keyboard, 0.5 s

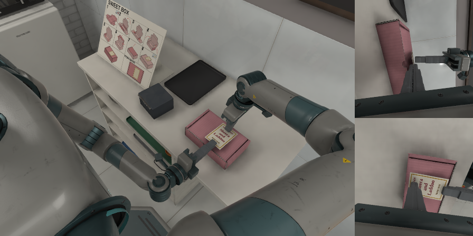R 198 737 495, -7 99 7, -73 0 -69, 0. L 128 743 427, 72 11 68, 8 -99 8, 0. Camera 819, 0 80 59, 100 0 0

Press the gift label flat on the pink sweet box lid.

R> f6 s1 L> x1
